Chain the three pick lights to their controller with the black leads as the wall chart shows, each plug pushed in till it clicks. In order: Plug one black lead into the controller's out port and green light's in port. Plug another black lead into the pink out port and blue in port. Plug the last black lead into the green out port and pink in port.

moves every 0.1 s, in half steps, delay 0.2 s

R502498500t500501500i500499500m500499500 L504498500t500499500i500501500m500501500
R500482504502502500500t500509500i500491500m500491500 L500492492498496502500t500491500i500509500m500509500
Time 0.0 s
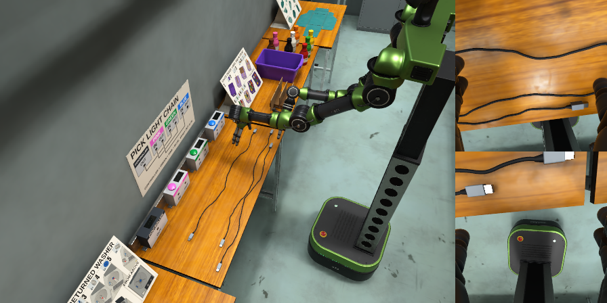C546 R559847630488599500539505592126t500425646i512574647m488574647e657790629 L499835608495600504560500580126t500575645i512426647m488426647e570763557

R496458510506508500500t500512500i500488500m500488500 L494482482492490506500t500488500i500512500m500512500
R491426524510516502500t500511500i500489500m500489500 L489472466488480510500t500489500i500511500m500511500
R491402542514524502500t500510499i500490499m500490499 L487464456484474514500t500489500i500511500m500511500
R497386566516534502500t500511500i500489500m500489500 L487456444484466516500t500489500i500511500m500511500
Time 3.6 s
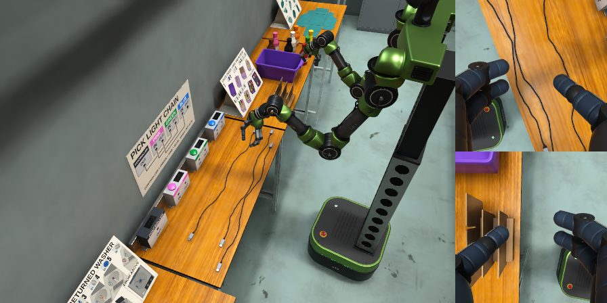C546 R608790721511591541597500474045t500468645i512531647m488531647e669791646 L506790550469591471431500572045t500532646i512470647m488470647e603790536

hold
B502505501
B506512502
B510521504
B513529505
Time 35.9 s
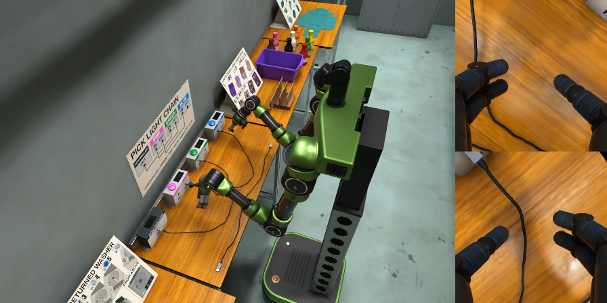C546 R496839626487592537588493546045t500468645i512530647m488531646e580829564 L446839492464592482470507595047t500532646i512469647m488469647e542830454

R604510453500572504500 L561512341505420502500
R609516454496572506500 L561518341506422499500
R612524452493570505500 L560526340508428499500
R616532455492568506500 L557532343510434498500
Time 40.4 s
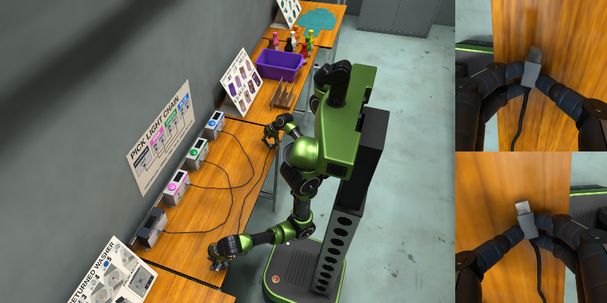C546 R541865613500600500593500463009t500485644i512511647m488511646e604829538 L467865428500600500407500537009t500512644i512486646m488487646e560830455

R442420507517478495500i500485493m500489495 L450416545483520507500
R413416511529462492500t500516493i500484493m500488495 L424412567473536514500
R390422512539450490500 L404418586465550519500
R378434511544440492500t500517492i500483492m500487494 L397432600461562525500
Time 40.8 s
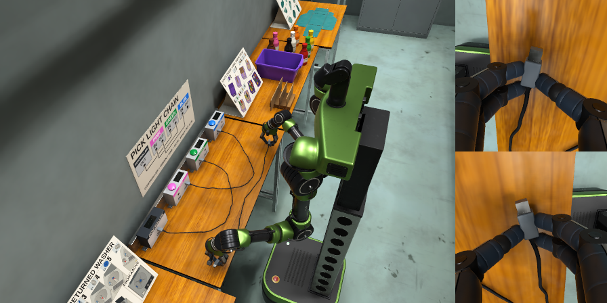C546 R535855614502600506595500469008t500485644i512511646m488510646e601830545 L462855432498600495409500542008t500512644i512486646m488488646e554831452

R377448507546434496500t500518492i500482492m500486494 L397446609463568531500
R375456503542430502500 L403458615469574530500
R375464497533426506500 L409466624479580526500
R370470490522422506500 L416472634488584518500
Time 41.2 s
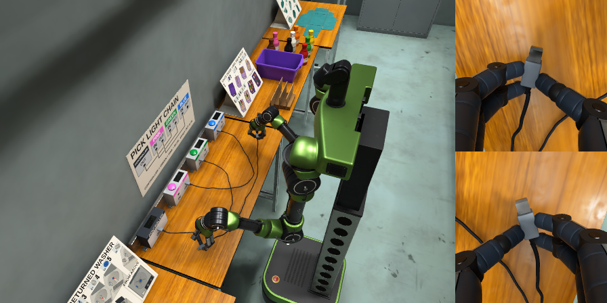C546 R516845617500595530600499502008t500485644i512511646m488510646e593831553 L445844447479595477428501570008t500512644i512486646m488488646e545831451

R365476484512418503500 L422480644496586510500
R361482475505416502500 L433488655500586504500
R358490463500416500500 L447498662501584502500
R359502445500420500500 L464510665500580500500
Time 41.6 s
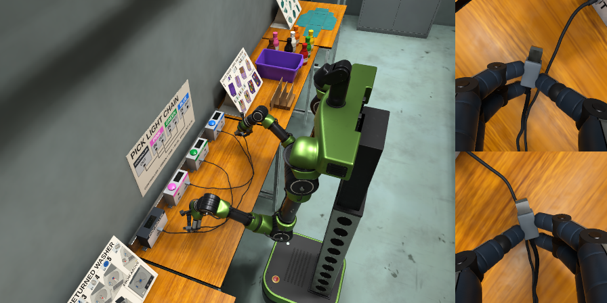C546 R494840615483591539590498544008t500485644i512511646m488510646e581830561 L431840469461591484467502594008t500512644i512486646m488488646e532829453

R365516427500426500500 L480522667500572500500
R380534418500438500500 L494536659502558499500
R401552421498456501500 L502550643502540499500
R426562434498474501500 L506560615502524499500
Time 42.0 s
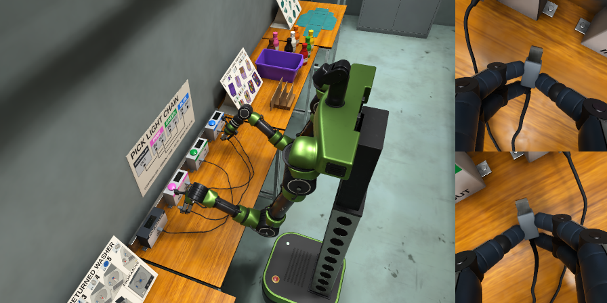C546 R470841607469590529563497578008t500485644i512511646m488510646e567826567 L424842497458591501509504600008t500512644i512486646m488488646e522826459

R450564454i500481491 L505562583
R469552474498494501500 L502550551
R486532487 L502532525
hold
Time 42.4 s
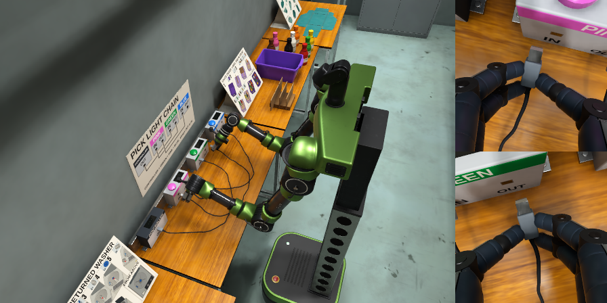C546 R458851597465591524550497586008t500485644i512511646m488510646e562824566 L425851515459591506523504597008t500512644i512486646m488488646e521825463

Lt500483492
L502500499
hold
R500498500499500498500 L500498500499500498500
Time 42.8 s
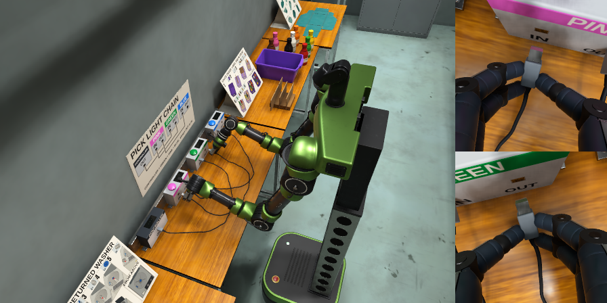C546 R456854595465591523549497587008t500485644i512511646m488510646e562824566 L425854517459591507523503597008t500512644i512486646m488488646e521825463

R496500502497502488500 L498498501495500489500
R493500503492504477500 L494500502490500476500
R491498504488504466500 L491498504486500467500
R489496505488504462500 L489496505484500461500
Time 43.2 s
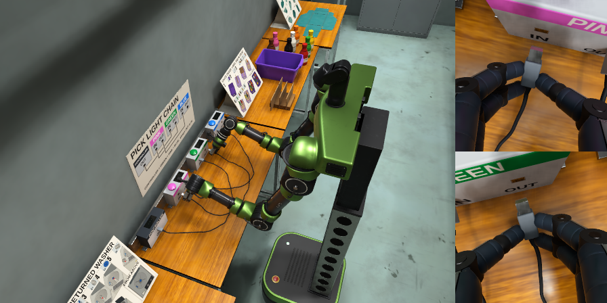C546 R456854596469593522550496587008t500485644i512511646m488510646e559823567 L424854517463593505523504597008t500512644i512486646m488488646e518824465

R487494505487504460500 L489494505483500460500
R486492504487504460500 L489492505483500460500
R484488504487504464500 L486490504485500465500
R484488504489502470500 L486490504486500471500i500518492
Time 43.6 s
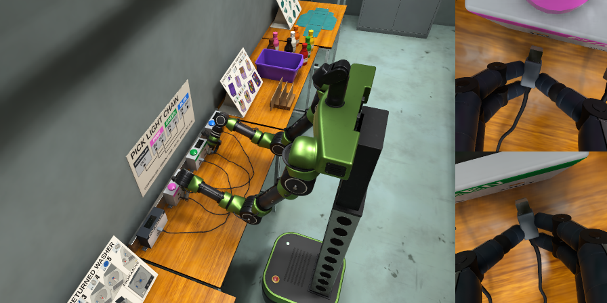C546 R454854596491598515551492586008t500485644i512511646m488510646e547816571 L423854518484599496525508597008t500512644i512486646m488488646e505817470

R491492504494502481500 L491492504490500481500
R496494502t500517493i500480490m500487494 L494494502
hold
hold
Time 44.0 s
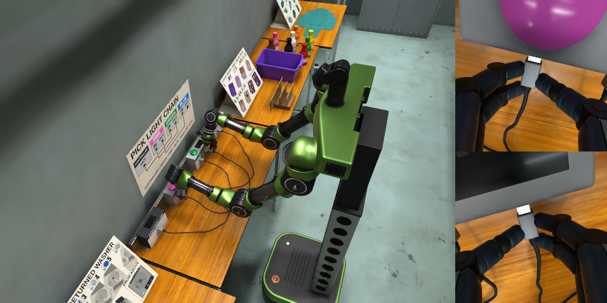C546 R452853597504599511550489586008t500485644i512511646m488510646e539809575 L421853519497599490526511596008t500512644i512486646m488488646e497810474

R504498498500500500500
R502498499
R498500501
R494500501 L497500503
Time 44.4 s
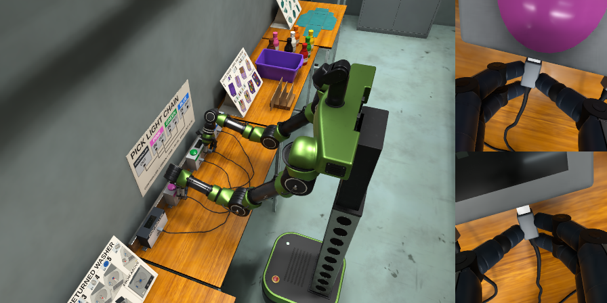C546 R452853597505599511550489586008t500485644i512511646m488510646e538809575 L421853519498599489526511596008t500512644i512486646m488488646e496810474

R490500502 L495498504
R488500503 L492498506
R489498505 L490496507
R489498505 L487498505
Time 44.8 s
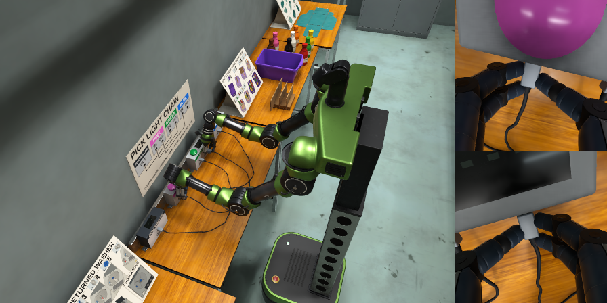C546 R451853597505599510551489586008t500485644i512511646m488510646e537808575 L420853519498599489526511596008t500512644i512486646m488488646e495809474

R487498505 L487498505
R483498505 L485498506
R481500506 L483498507
R481498506 L482498508t500484493m500516493
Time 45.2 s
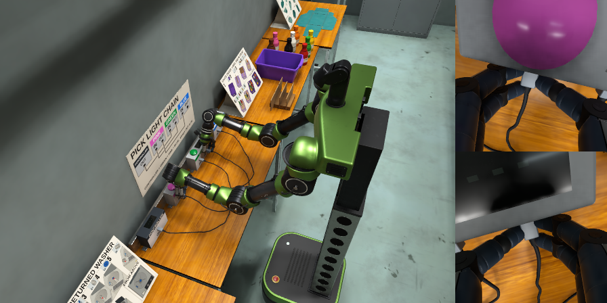C546 R449853598505599510551488585008t500485644i512511646m488510646e535806576 L418853520498599489526511596008t500512644i512486646m488487646e494807475

R481498506 L482498508
hold
hold
hold
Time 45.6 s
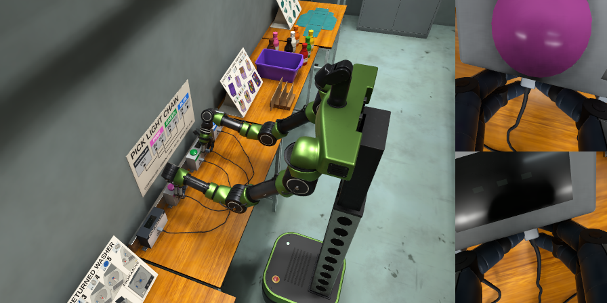C546 R448853599505599510551488585008t500485644i512511646m488510646e533804577 L417853520498599489526511596008t500512644i512486646m488487646e492806476

L491498504
Rt500518492i500483493m500486494
hold
L491498504
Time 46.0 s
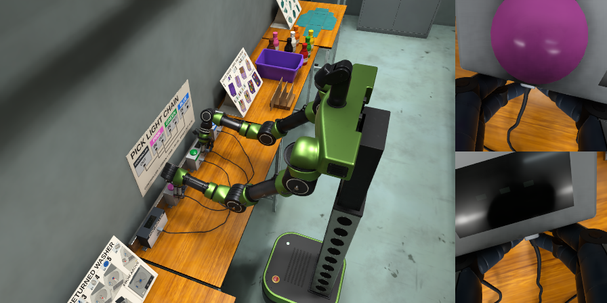C546 R448853599505599510551488585008t500486644i512511647m488511646e533804577 L417853521498599489526511596008t500512644i512486646m488487646e492805476

R496498502 L496498502
R506498498 L506498498
R507498497 L507498497
hold
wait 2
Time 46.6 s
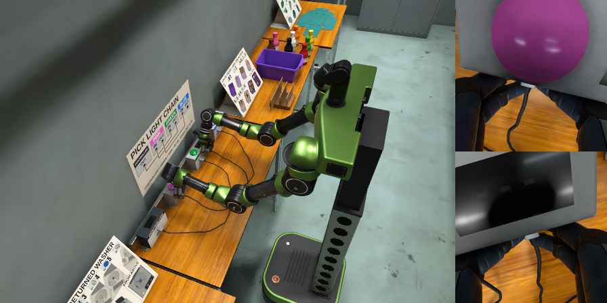C546 R448853599505599511551488586008t500486644i512511647m488510646e534806576 L417853520498599489526511596008t500512644i512486646m488488646e493807476

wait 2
R504500498t500515493i500485493m500488494 Lt500486494i500516493m500513494
R502500499t500507498i500493498m500495498 L504498498t500494498i500507498m500506498
Rt500499500i500501500m500501500 L502498499t500501500i500499500m500499500
R504496498t500498500i500502500m500502500 L504496498t500502500i500498500m500498500
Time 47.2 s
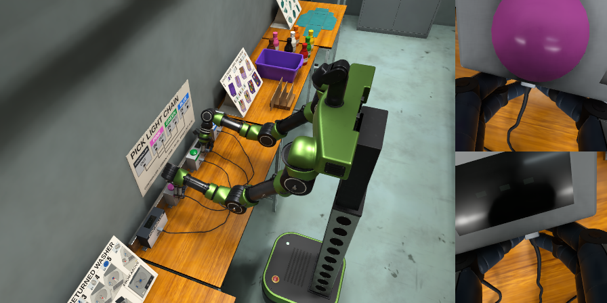C546 R448853599505599511551488586008t500485644i512511647m488510646e535806576 L417853520498599489526511596009t500512644i512486646m488488646e493807475

R511486495t500497500i500503500m500503500 L511484495t500503500i500497500m500497500
R523470492t500496500i500503500m500504500 L522470491t500503500i500496500m500496500
R543448484502502504500t500489500i500513499m500512500 L542448482502496504500t500511500i500490500m500489500
R566432476504508509500t500485501i500517500m500517501 L563432473505492511500t500515500i500486500m500485500
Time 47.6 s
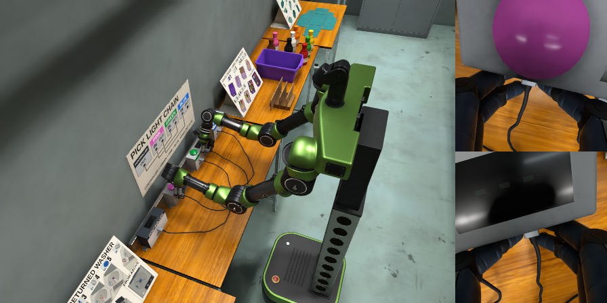C546 R449852598505599511551489586014t500482645i512514647m488513646e536807576 L418852520498599489526511596014t500516645i512483647m488485646e494808475

R594426471509518520500t500489501 L589426458509482520500t500513500
R616424466513526529500i500508500m500509500 L610424447513472531500m500492500
R639434465518536538500 L627434431514460542500
R658444463523544543500 L641444418514452548500
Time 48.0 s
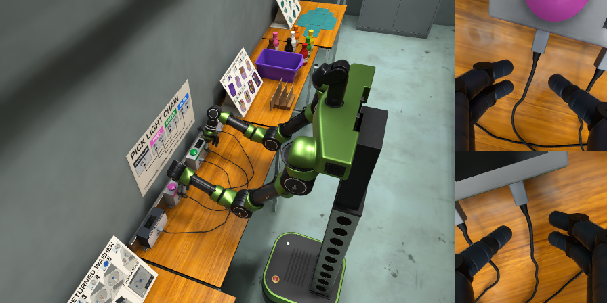C546 R459842595498599513556490582043t500469645i512529647m488528647e548817571 L427842516491599492520509598042t500530645i512471647m488471646e506818470

R665458469523544543500 L642458411511452547500
R661470475522542536500 L635470408509454542500
R639482484515532526500 L613482417504464531500
R611492490510524513500 L588492430503474518500
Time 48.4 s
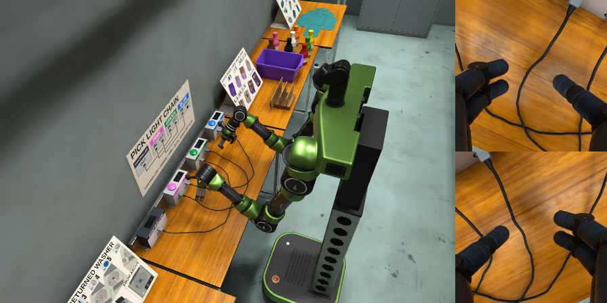C546 R482833590480594527574496567045t500468646i512531647m488531647e577829559 L448833503468594495493503600045t500531645i512469647m488469646e537830457

R575498496505514507500 L556498452501484508500
hold
hold
hold
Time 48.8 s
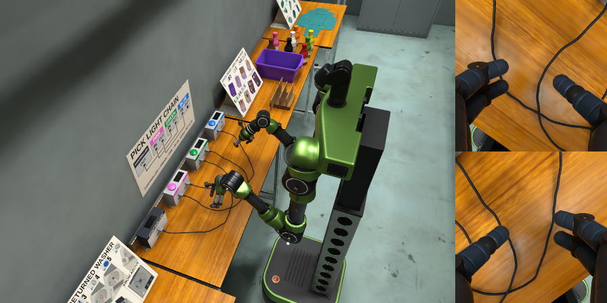C546 R500832588476591535582500557045t500468646i512531647m488531646e594831553 L462832492459591492479499598045t500531645i512469647m488469646e553831450

hold
hold
hold
L504498498
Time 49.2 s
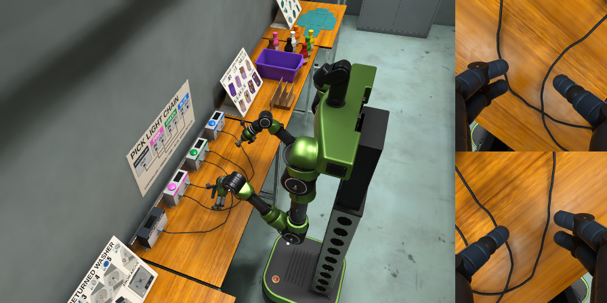C546 R500832588476590535583500556045t500468646i512531647m488531646e594831552 L462832492459591491478500598045t500531645i512469647m488469646e553831450

hold
L504498498
hold
hold
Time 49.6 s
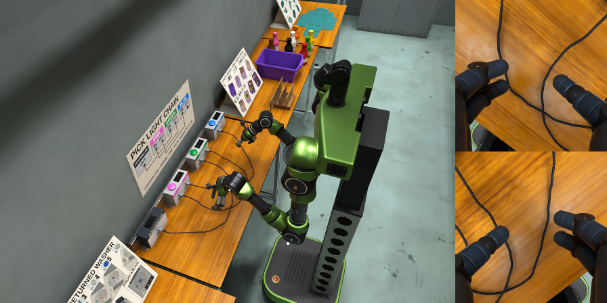C546 R501832588476590535583500556045t500468646i512531647m488531646e594831552 L462832492459591491478500598045t500531645i512469647m488469646e553831450

hold
hold
L502500499
hold
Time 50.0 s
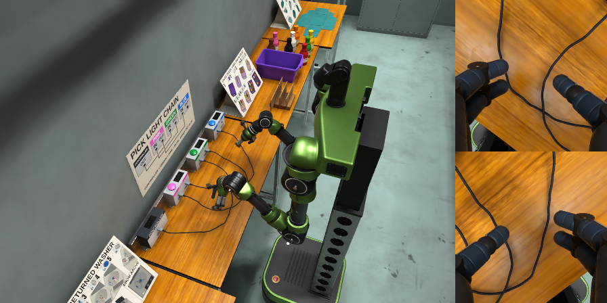C546 R501832588476590535583500556045t500468646i512531647m488531647e594831552 L463832492459591491478500598045t500531645i512469647m488469646e554831450

hold
hold
hold
hold
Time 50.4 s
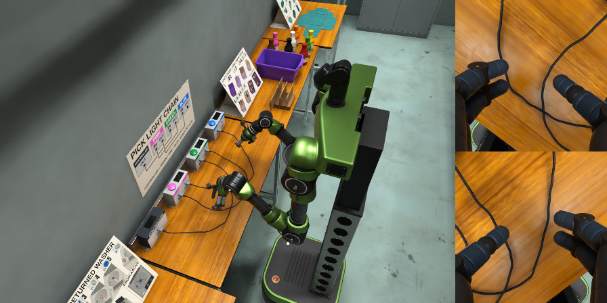C546 R501832588476590535583500556045t500468646i512531647m488531646e594831552 L463832492459591491478500598045t500531645i512469647m488469646e554831450

done
